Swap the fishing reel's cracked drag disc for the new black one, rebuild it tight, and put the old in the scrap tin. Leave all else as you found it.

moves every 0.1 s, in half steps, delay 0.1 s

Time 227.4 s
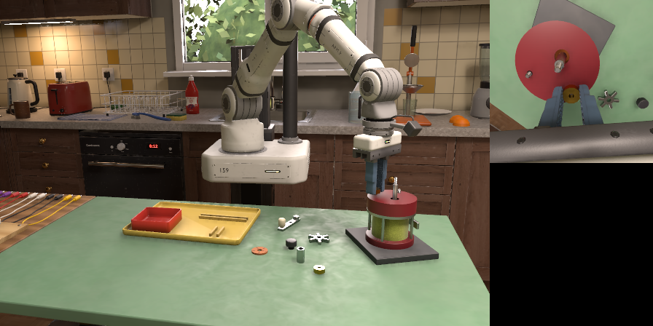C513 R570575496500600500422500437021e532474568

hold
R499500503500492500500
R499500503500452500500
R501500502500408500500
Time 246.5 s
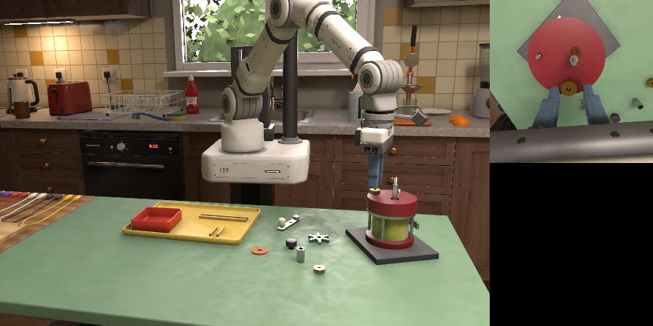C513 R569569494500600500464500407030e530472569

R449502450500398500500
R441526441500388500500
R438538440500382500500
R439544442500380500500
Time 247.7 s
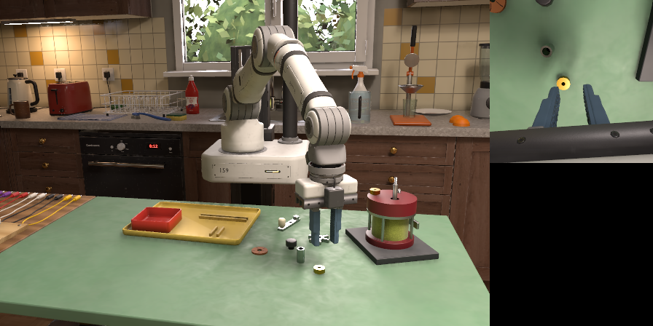C513 R535593462500600501591500540030e517499545

R492508491498478501500
hold
hold
hold
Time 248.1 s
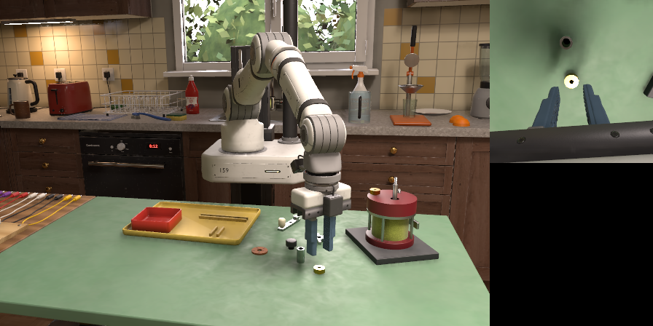C513 R534594461499600500587501549030e517500545

hold
R498518501
R498538501
R498548501
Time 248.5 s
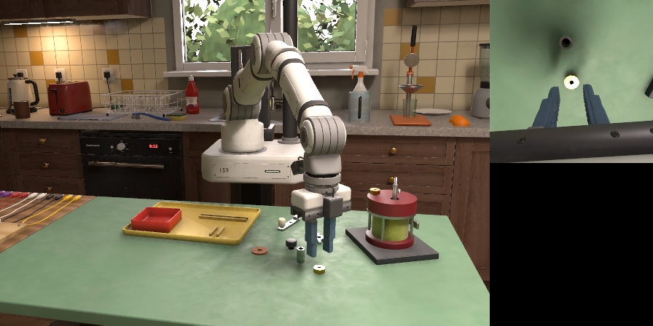C513 R534598461499600500587501549030e517502544

R500542500
R501528502
R501518502
R500508500
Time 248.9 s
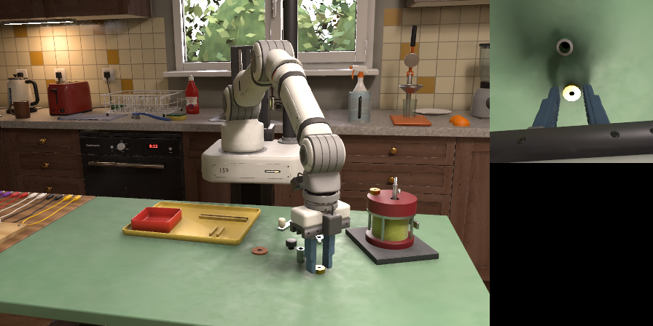C513 R534604461499600500587501549030e517505543

R500504500
hold
R500500500499500498470
R500498500
hold
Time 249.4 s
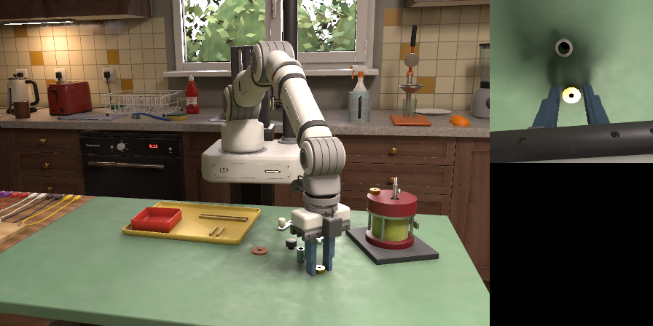C513 R534605461500600499587500549030e517505543

hold
hold
hold
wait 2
R500486500
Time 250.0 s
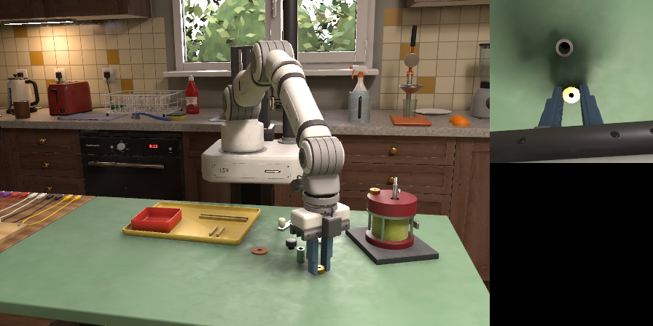C513 R534605461500600499587500549020e517505543

R501468502500494500500
R510434508500460500500
R520406516500420500500
R536390527500394500500
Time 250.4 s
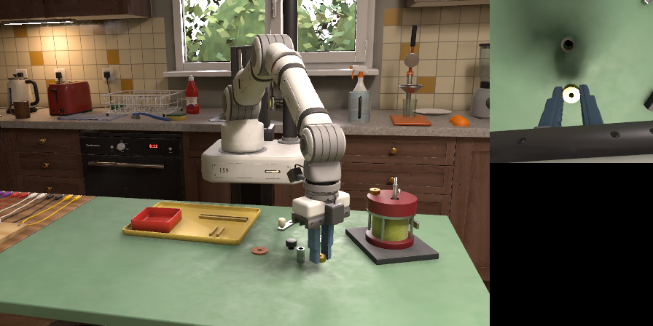C513 R536593462500600499571500570020e517498546

R548394538503388501500
R562402546503384501500
R567410550500384500500
R573416555500384500500
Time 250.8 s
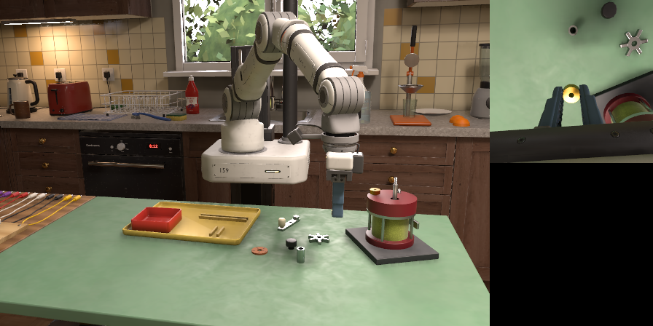C513 R548573471500600500499500600020e522485555

R579424561500384500500
R586434564502384499500
R590444566502386499500
R592462569502386499500
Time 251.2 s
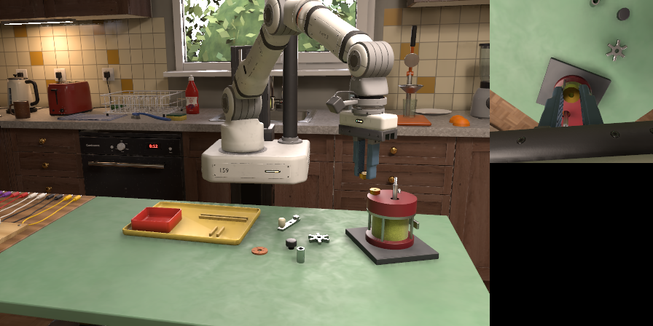C513 R565559483500600500427500568020e528475565

R592482569500388500500
R580512563500398500500
R565538549500410500500
R541560531502420499500
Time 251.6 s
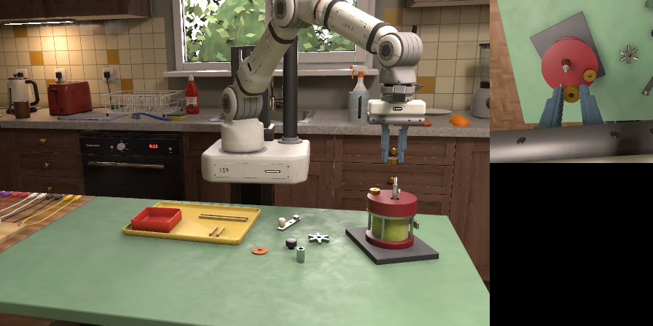C513 R581560496500600499400500502020e535473571

R524564518502430499500
R510552508502448499500
R504532502500468500500
R501516502500484500500
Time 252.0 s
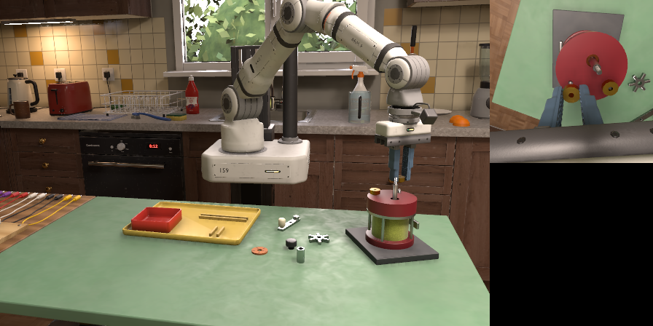C513 R584571498500600500406500465020e538476570

hold
hold
hold
hold
R500506500
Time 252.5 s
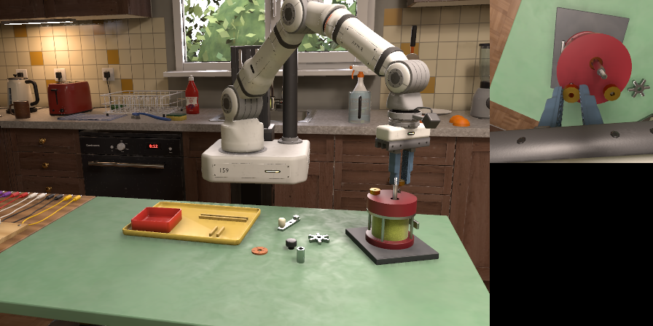C513 R584572498500600500407500462020e539476570

R500514500
R500518500
R500516500
R500510500
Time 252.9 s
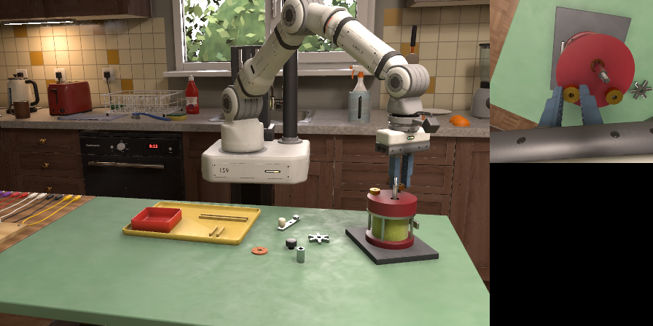C513 R584575498500600500407500462020e539477569

hold
hold
R500500500498548501500
R500500500498594501500
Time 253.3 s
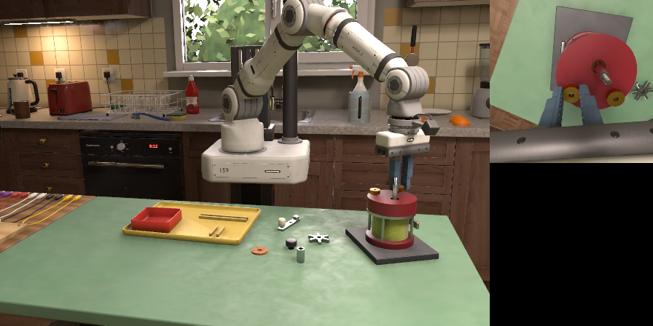C513 R585575498500600500404500472020e539478569

R500500500498618501500
R500500500498620501500
R499500498498620501500
R499500498500620500500
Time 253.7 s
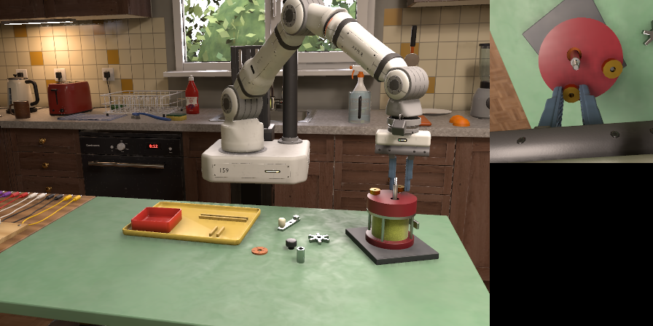C513 R585575498500600500415500552020e539477569

R499500498500620500500
R499500498498620501500
R500500500499620503500
R500500500500622500500
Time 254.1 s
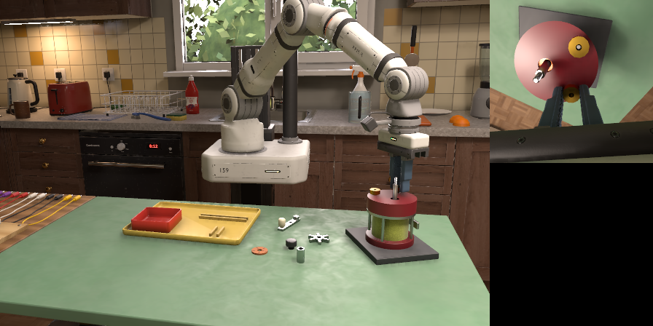C513 R585575498500600500482500598020e539477569

R500500500500622500500
R499500498500620500500
R499500498500620500500
R500500500500620500500
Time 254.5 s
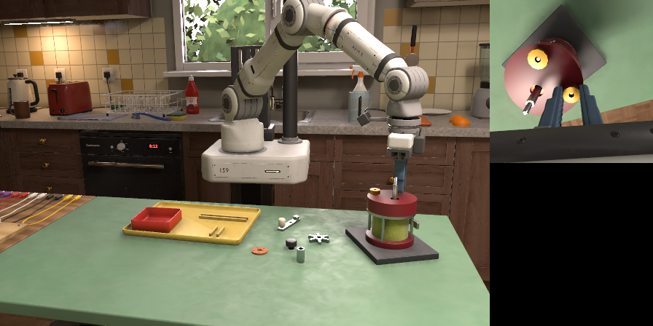C513 R585575498500600500562500579020e539477569

R500500500500620500500
R500500500500620500500
R500500500500622500500
R500500500501622502500
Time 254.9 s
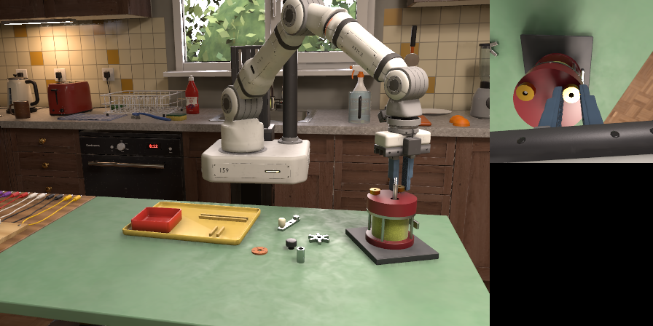C513 R585575498500600500600500506020e539477569

R500500500501620502500
R500500500498620501500
R500500500498620501500
R500500500498620501500
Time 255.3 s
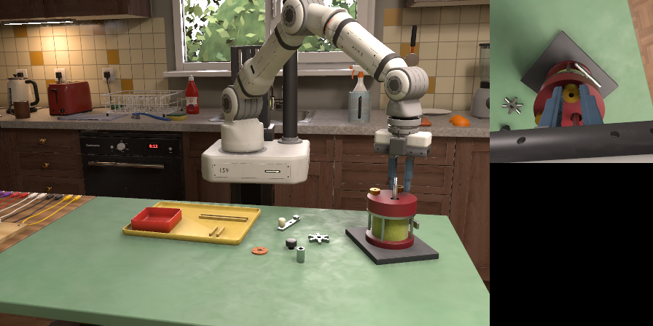C513 R584575498500600500571500430020e539477569

R500500500500620500500
R500500500500620500500
R500500500498620501500
R500500500498620501500
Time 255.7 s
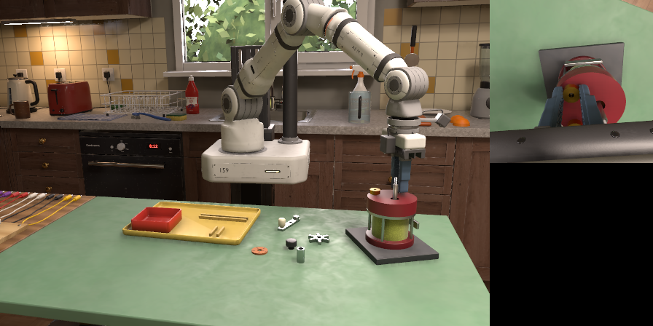C513 R584575498500600500495500400020e539477569

R499500498500620500500
R499500498500614500500
R499500498498574501500
R499500498500530500500
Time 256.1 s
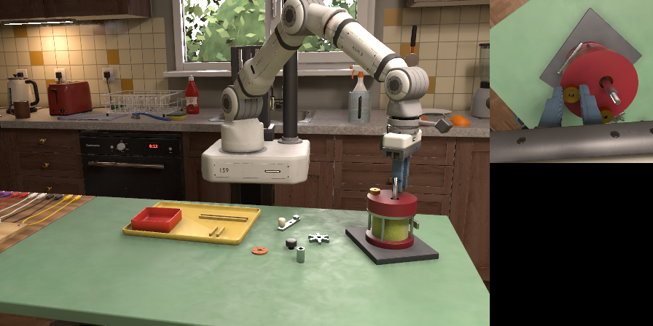C513 R584575498500600500430500429020e539478569

R499500498500506500500
hold
hold
R499500498500500500510
hold
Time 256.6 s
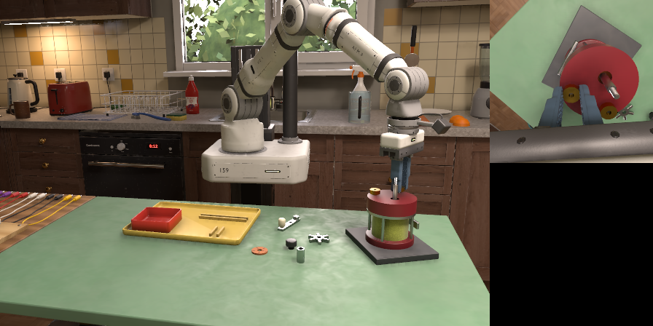C513 R584575498500600500428500431020e539478569

hold
hold
R501498502500490500500
R501498502500452500500
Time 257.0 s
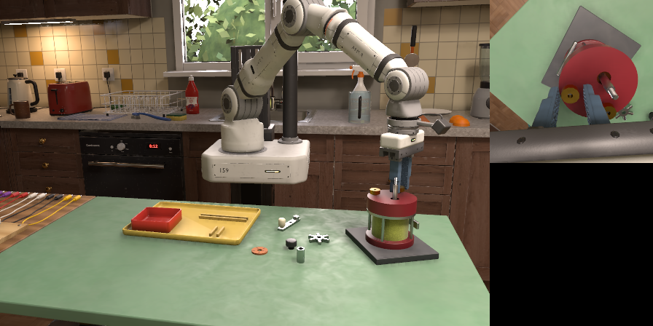C513 R584575498500600500429500429030e539478569

R500500500500408500500
R500500500500384500500
R500500500500378500500
R500498500500378500500
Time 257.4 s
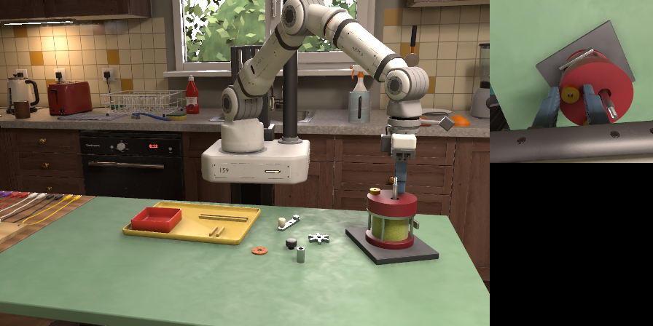C513 R584575498500600500482500402030e539478569

R498500501500378500500
R500500500502378499500
R501500502502376499500
R500500500500376500500
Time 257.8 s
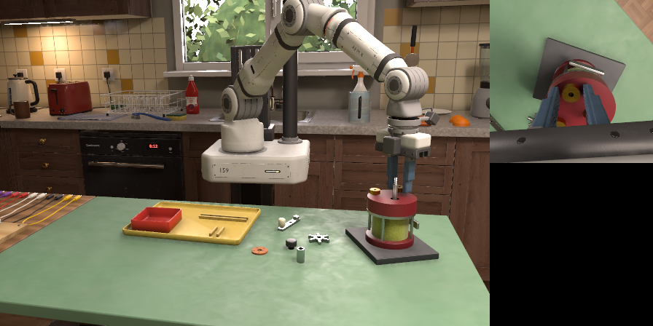C513 R584575498500600500571500430030e539478569

R500500500500378500500
R500498500500378500500
R500500500500378500500
R498500501500378500500
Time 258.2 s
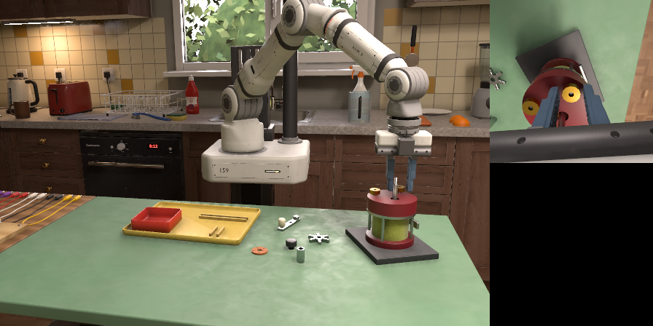C513 R585575498500600500600500497030e539478569

R499500503500378500500
R500498500500378500500
R500498500500378500500
R500500500501378502500
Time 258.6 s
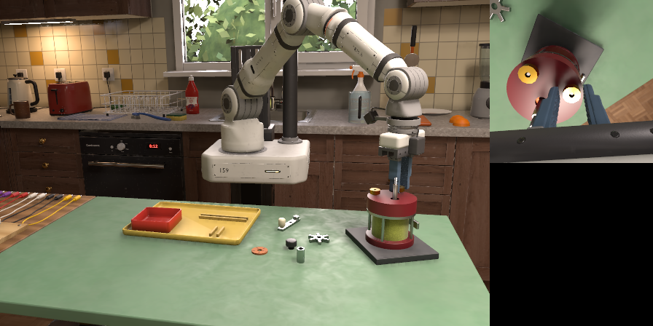C513 R584575498500600500560500580030e539477569

R500500500501378502500
R500500500500378500500
R500500500502378499500
R500500500502376499500
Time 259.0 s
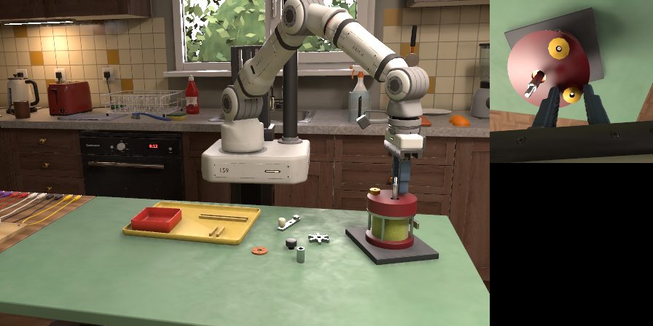C513 R584575498500600500479500598030e539478569

R500500500500384500470
R500498500500426500500
R501498502500470500500
hold
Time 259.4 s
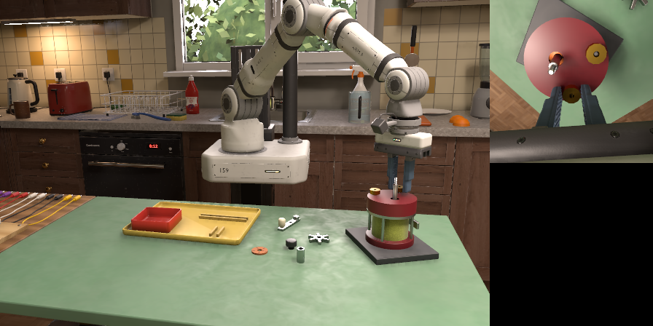C513 R584575498500600500431500572021e539478569

hold
hold
R500500500500508500500
R500500500500548500500
R500500500500592500500
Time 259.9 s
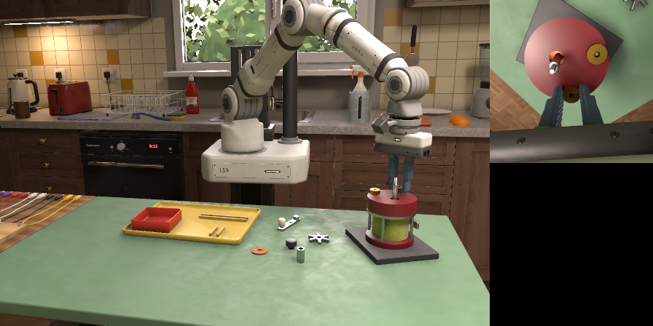C513 R584575498500600500434500575020e539478569

R500500500498616501500
R500500500498620501500
R500500500498622501500
R502500499498624501500
